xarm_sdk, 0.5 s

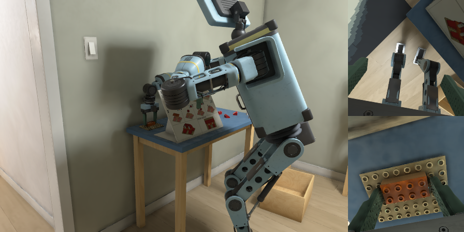R 612 -196 28, 1 0 -100, -58 -82 -1, 70. L 280 107 228, 0 0 -100, 0 -100 0, 110. Base. Camera 193 1333 492, 16 -95 -26, -99 -17 1
right.set_servo_cartesian([611.5, -195.8, 28.1, -179.6, -0.4, -35.3])
right.set_gripper_position(545)
left.set_servo_cartesian([279.6, 107.2, 228.3, 179.9, 0.1, -0.1])
left.set_gripper_position(850)
base.move(0.0, 0.0, 0.0)

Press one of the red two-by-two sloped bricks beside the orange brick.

right.set_servo_cartesian([559.8, -249.6, 62.0, -179.4, -0.4, -30.6])
right.set_gripper_position(503)
left.set_servo_cartesian([279.5, 107.2, 228.1, 179.9, 0.1, 0.0])
